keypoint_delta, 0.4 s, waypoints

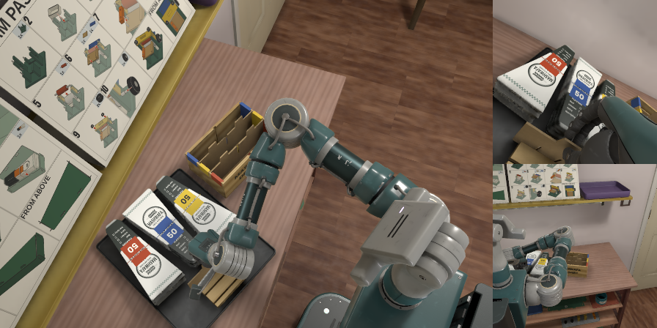R -148 1193 328, 2 100 -3, -73 4 68, 8, tips 15 35 124, 23 58 125, 6 57 125, -10 40 66, -21 39 59. Base. Camera 1317, -3 89 45, 100 4 0

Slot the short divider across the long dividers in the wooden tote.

R500502499494500506506500495t500507500i500492500m500494500r500500500l500501499 B500500500
